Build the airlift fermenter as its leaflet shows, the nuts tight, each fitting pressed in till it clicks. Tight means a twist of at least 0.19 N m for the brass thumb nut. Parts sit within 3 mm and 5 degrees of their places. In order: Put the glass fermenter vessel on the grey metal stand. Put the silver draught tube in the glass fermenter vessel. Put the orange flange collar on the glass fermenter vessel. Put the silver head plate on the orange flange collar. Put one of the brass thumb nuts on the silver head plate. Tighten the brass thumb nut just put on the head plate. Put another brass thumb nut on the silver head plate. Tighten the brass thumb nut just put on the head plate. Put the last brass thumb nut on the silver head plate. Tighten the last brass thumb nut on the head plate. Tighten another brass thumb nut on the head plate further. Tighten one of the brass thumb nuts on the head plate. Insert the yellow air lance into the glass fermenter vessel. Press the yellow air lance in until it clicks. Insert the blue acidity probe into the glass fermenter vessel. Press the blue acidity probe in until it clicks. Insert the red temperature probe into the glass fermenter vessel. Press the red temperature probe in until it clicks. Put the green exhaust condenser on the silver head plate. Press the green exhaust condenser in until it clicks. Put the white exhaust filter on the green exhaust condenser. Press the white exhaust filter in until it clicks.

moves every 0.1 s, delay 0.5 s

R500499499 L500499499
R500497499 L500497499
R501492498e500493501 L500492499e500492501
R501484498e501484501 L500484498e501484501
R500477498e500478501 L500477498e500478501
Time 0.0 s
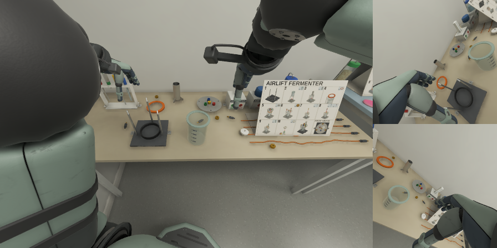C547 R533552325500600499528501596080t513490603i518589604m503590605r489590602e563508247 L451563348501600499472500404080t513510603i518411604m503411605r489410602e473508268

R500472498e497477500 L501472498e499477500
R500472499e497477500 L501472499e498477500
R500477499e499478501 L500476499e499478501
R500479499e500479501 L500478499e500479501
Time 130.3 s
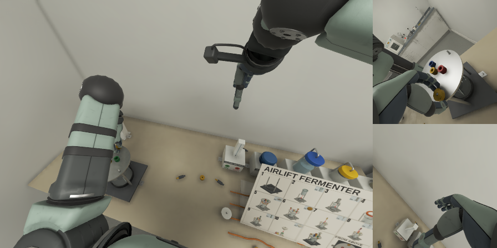C547 R533551325500600499528501596080t513490603i518589604m503590605r489590602e563507247 L420631337500600500499500600032t512483604i520438605m505438605r492466554e448547317

L500472498e492477488
L501471498e491476487
L501476497e491482490
L501485498
L501493499
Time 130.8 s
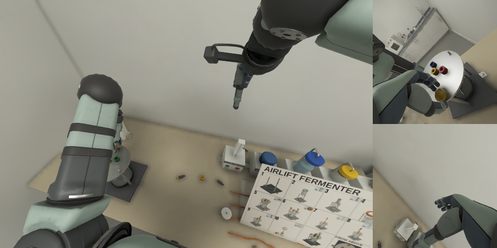C547 R533552325500600499528501596080t513490603i518589604m503590605r489590602e563507247 L420628336500600500499500600032t512483604i520438605m505438605r492466555e448546316

hold
hold
hold
hold
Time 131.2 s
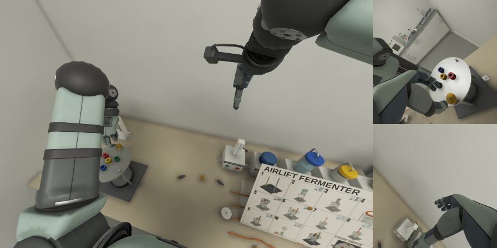C547 R533552325500600499528501596080t513490603i518589604m503590605r489590602e563508247 L420618337500600500499500600032t512483604i520438605m505438605r492466555e445536312

hold
hold
L501499498
hold
hold
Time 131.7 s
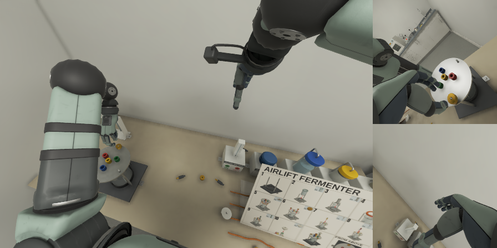C547 R533552325500600499528501596080t513490603i518589604m503590605r489590602e563507247 L420617337500600500499500600032t512483604i520438605m505438605r492466555e445536311

B499499500
B492494500
B481485499
L502498495 B468475499
B462469499
B461469499
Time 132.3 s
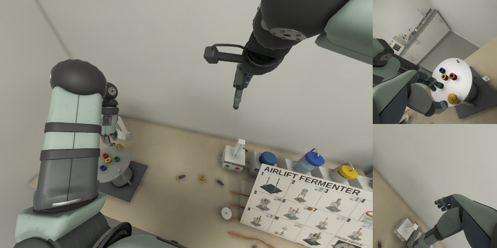C547 R533552325500600499528501596080t513490603i518589604m503590605r489590602e563507247 L420617336500600500499500600032t512483604i520438605m505438605r492466555e445536311

B469476499
B482486499
hold
hold
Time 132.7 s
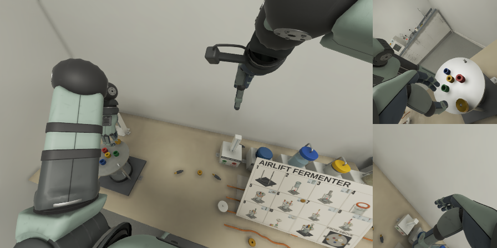C547 R534552323501600499528501596080t513490603i518589604m503590605r489590602e564507246 L421618335500600499499501600032t512483604i520438605m505438605r492466555e446535311

hold
hold
hold
hold
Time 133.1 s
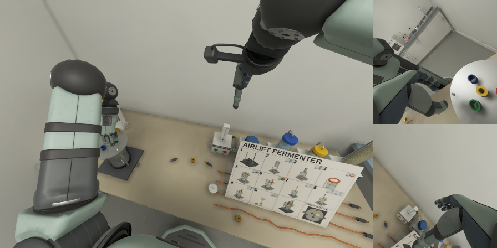C546 R533551326500600500528500596080t513490603i518589604m503590605r489590602e561508251 L420616338500600501499499600032t512483604i520438605m505438605r492466555e443536315

hold
hold
hold
hold
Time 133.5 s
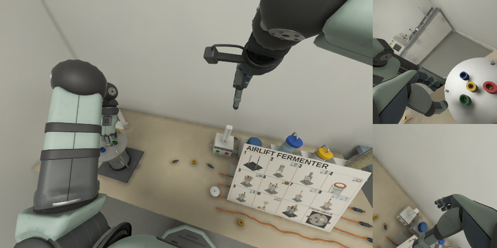C547 R533552324500600499528501596080t513490603i518589604m503590605r489590602e563507246 L421617336500600500499500600032t512483604i520438605m505438605r492466555e446535310

L509502498500491500500t501503500i500498500m500497500
L519506497500481500500t501504500i500497500
L526511498500472500500
L530514500501468500500
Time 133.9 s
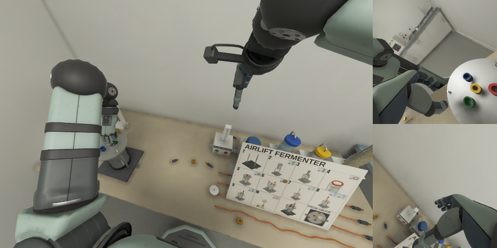C547 R533552325500600499528501596080t513490603i518589604m503590605r489590602e563508247 L420617337500600500499500600032t512483604i520438605m505438605r492466555e445536311

L532515501501465500500
L533514501500465500500
L534513500500465500500
L534513499501465500500
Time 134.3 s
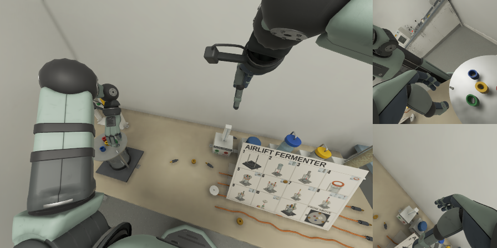C547 R533551325500600499528501596080t513490603i518589604m503590605r489590602e563507247 L425619337500600500481500598037t513486604i520436605m505436605r492466555e441535311

L533514499501465500500
L532514500500465499500
L532514501500465499500
L532514501501465500500
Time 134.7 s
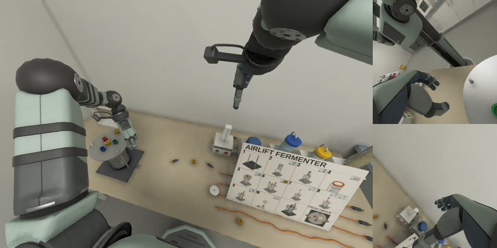C547 R533552325500600499528501596080t513490603i518589604m503590605r489590602e563507247 L440626337500600499432500573039t513487604i520435605m505435605r492466555e433534308

L533514500501465500500
L533514500501465500500
L533514501501465500500
L533514501501465500500
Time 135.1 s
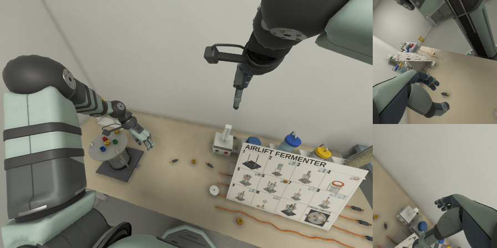C547 R533552325500600499528501596080t513490603i518589604m503590605r489590602e563507247 L452632338500600499407500536039t513487604i520435605m505435605r492466555e432532307

L533514501501465500500
L533514501501465500500
L533513501501465500500
L532514501500464500500
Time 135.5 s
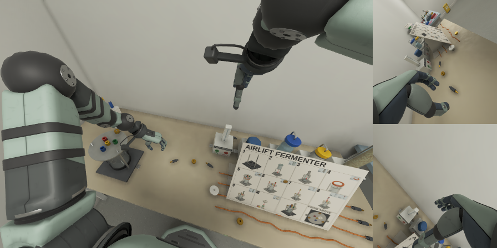C547 R533552325500600499528501596080t513490603i518589604m503590605r489590602e563508247 L465638338500600499401500486039t513487604i520435605m505435605r492466555e434530306

L532514501500465500500
L532513501501466500500e556510497
L533513501501466500500e553515496
L532513501501464499500e555520493
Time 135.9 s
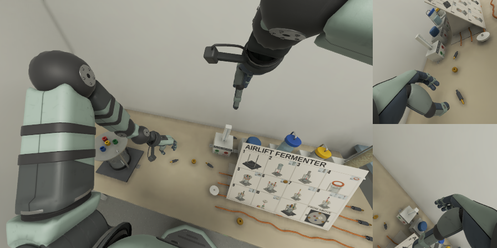C547 R533552325500600499528501596080t513490603i518589604m503590605r489590602e563508247 L479645339500600499420499440039t513487604i520435605m505435605r492466555e443531308

L532513501501464499500e551526493
L532514501501464500500e536533500
L527518502501469500500e522540508
L519522501501475500500e514543511
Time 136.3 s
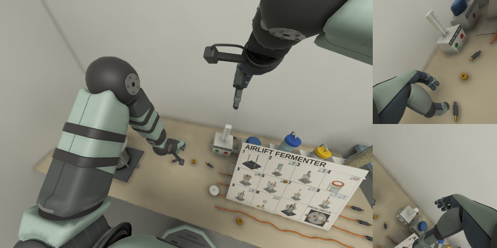C547 R533552325500600499528501596080t513490603i518589604m503590605r489590602e562507247 L492651339499600499457499410039t513487604i520435605m505435605r492466555e464533308

L510522501501485500500e505538511
L503519500e499530510
L499511500e496517507
hold
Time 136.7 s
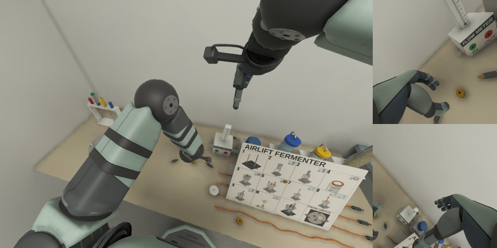C547 R533552325500600499528501596080t513490603i518589604m503590605r489590602e562508247 L507658340501600499511499401039t513487604i520435605m505435605r492466555e485548307

hold
hold
hold
hold
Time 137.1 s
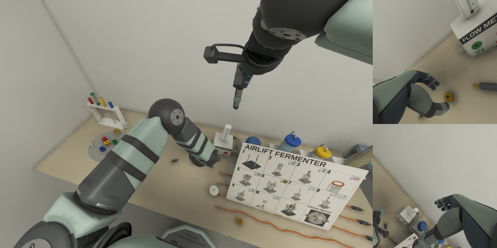C547 R533552325500600499528501596080t513490603i518589604m503590605r489590602e562508247 L510666340500600500524500403039t513487604i520435605m505435605r492466555e486558310

hold
hold
L499500499
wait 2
L499499500
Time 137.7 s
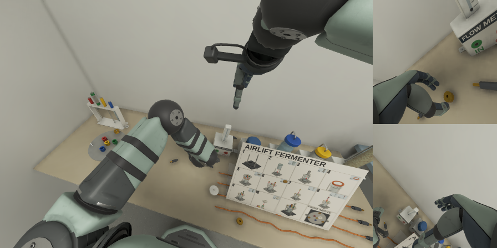C547 R533551325500600499528501596080t513490603i518589604m503590605r489590602e562507247 L510666340500600500524500403039t513487604i520435605m505435605r492466555e485560311

hold
L499499499
L499503499
L499509500
L499515501
L499518501
L499517500
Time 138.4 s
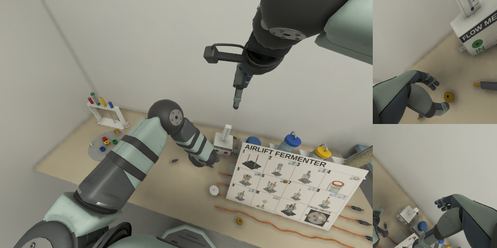C547 R533551325500600499528501596080t513490603i518589604m503590605r489590602e562507247 L509666341500600500524500403039t513487604i520435605m505435605r492466555e485560311

L499513499500500500500
L499509499
hold
hold
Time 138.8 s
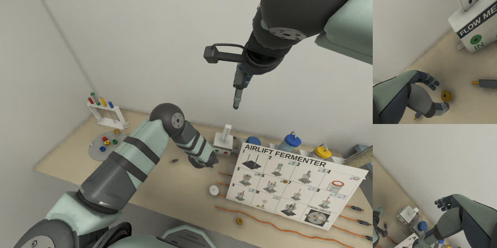C547 R533551325500600499528501596080t513490603i518589604m503590605r489590602e562507247 L509670341500600500524500403039t513487604i520435605m505435605r492466555e486563312

Lt500499500i500501500
Lt500495500i500505500m500504500
Lt500492500i500508500m500507500
Lt500490500i500510500m500510500
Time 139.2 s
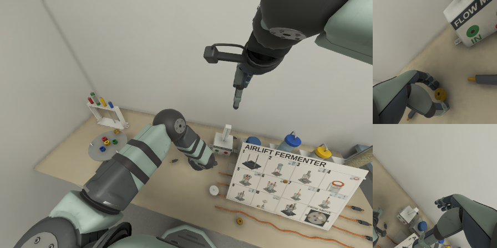C547 R533551325500600499528501596080t513490603i518589604m503590605r489590602e562507247 L509676341500600500524500403039t513487604i520435605m505435605r492466555e487568312

Lt500490500i500511500m500511500
Lt500492500i500505500m500504500
Lt500501500i499501500m500499500
Lt501495498i499503499m500501499
Lt501490497i499506498m500505498r500500498
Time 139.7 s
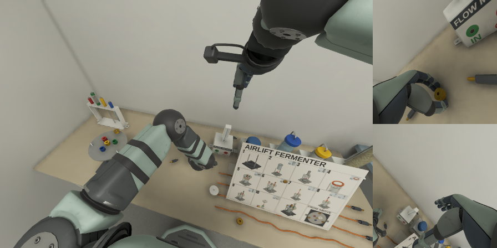C547 R533551325500600499528501596080t513490603i518589604m503590605r489590602e562507247 L509676341500600500524500403028t513481604i520441605m505440605r492466555e487568312

Lt502486496i499508498m500507498
Lr500500497
Lt501486496i499508497
Lr500500498
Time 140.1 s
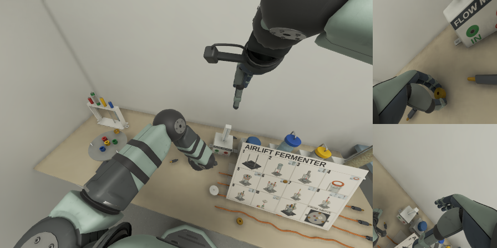C547 R533551325500600499528501596080t513490603i518589604m503590605r489590602e562507247 L509676341500600500524500403021t512478605i520445606m505445605r492466555e487568312

Lr500500498
hold
Lt502486496i498508498r500500498
Le504497497
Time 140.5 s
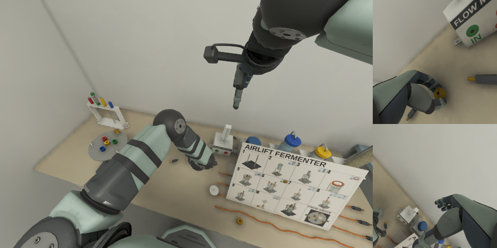C547 R533551325500600499528501596080t513490603i518589604m503590605r489590602e562507247 L509676341500600500524500403018t513477604i520446606m505447605r492466553e487568312

L500499499r500499498e510495493
L500497499e512492491
L500486499e500488498
L498472499r500499499e486482506
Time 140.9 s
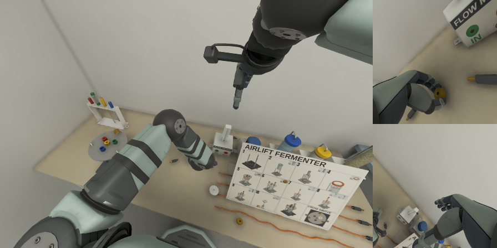C547 R533551325500600499528501596080t513490603i518589604m503590605r489590602e562507247 L509676341500600500524500403018t512477604i521446605m506447605r492466550e487568312

L493458499e479469506
L487450500e477460502
L477451499500497500500e475457498
L467456498500493500500e475458495
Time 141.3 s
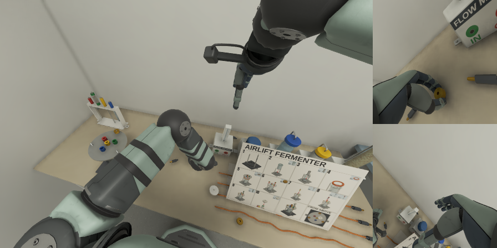C547 R533552325500600499528501596080t513490603i518589604m503590605r489590602e562507247 L509675341500600500524500403018t512477604i520446605m506447605r492465548e490566309

L457464498500490500500
L451472499500490500500
L448477499499490500500
L447478500499490500500
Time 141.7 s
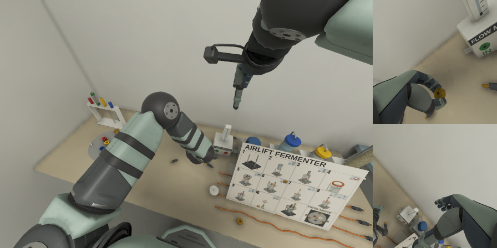C547 R533552325500600499528501596080t513490603i518589604m503590605r489590602e562507247 L504655341500600500525500403018t512477604i520446605m506447605r492464548e480549310

L447478499500490500500
L448478498500490501500
L448478498500490501500
L449478499500491500500
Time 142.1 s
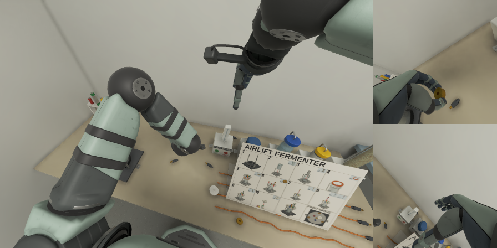C547 R533552325500600499528501596080t513490603i518589604m503590605r489590602e562508247 L488644341501600500536500407018t512477604i520446605m506447605r492464548e471539309

L448478499500491500500
L448478499500490500500e451490480
L448478499500490501500e453493477
L448478498500490501500
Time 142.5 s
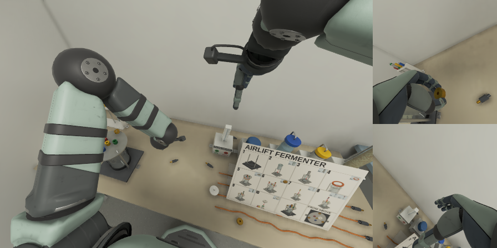C547 R533552325500600499528501596080t513490603i518589604m503590605r489590602e563508247 L466635341500600500550499413018t512477604i520446605m506447605r492464548e454529307

L449478498500490500500
L449477498500490500500
L449477499500491501500
L449478499500491501500
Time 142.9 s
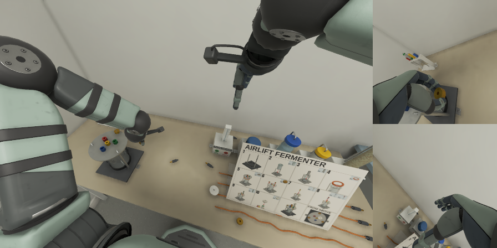C547 R533552325500600499528501596080t513490603i518589604m503590605r489590602e563507247 L444626341501600500561499421018t512477604i520446605m506447605r492464548e433523299

L454481499500491500500e504484477
L459483498500492500500e535470484
L460483499501492501500e541473492
L457491498501490501500e526488503
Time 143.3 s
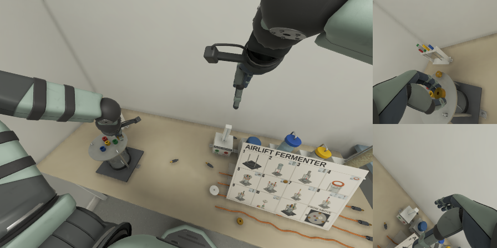C547 R533551325500600499528501596080t513490603i518589604m503590605r489590602e563508247 L423617341501600500571499430018t512477604i520446605m506447605r492464548e416521287

L455505498500490500500e516500515
L464524499500494500500e513509528
L479534499e511514533
L493530499e505514526
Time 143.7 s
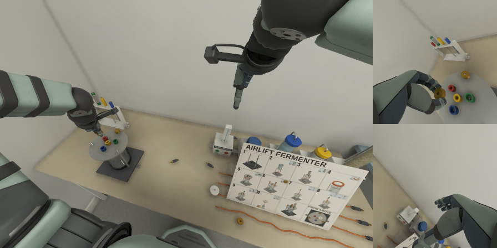C547 R533552325500600499528501596080t513490603i518589604m503590605r489590602e563508247 L402609341501600500580499440018t512477604i520446605m506447605r492464548e420513276

L500519498t503487497m499506498r500499499e499511516
hold
L502501498
hold
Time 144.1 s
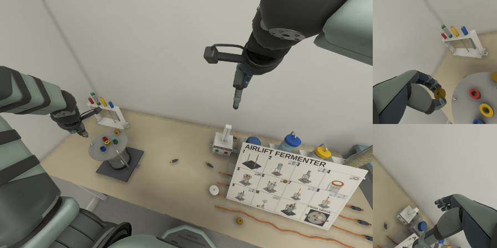C547 R533552325500600499528501596080t513490603i518589604m503590605r489590602e563508247 L387615341501600500585499448018t512477604i520446605m506447605r492464548e424514282

hold
Lt500486496m500504498
hold
hold
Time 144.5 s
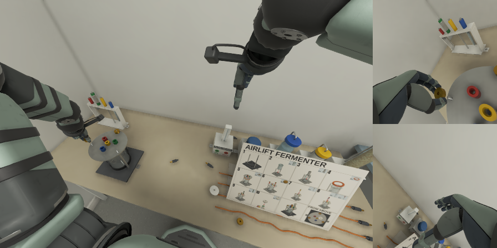C547 R533552325500600499528501596080t513490603i518589604m503590605r489590602e563508247 L386622341501600500585499448018t514477604i520446605m505448605r492463547e425518289

hold
hold
hold
hold
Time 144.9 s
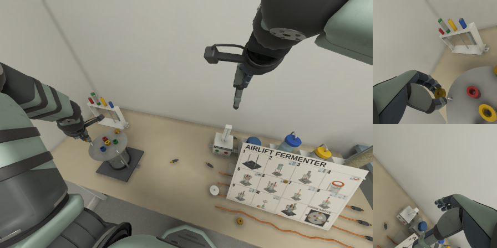C547 R533552325500600499528501596080t513490603i518589604m503590605r489590602e563508247 L387623341501600500585499448018t514477604i520446605m505447605r492463547e425518289

L501498498
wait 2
L501499499
hold
L501501499
L501503498
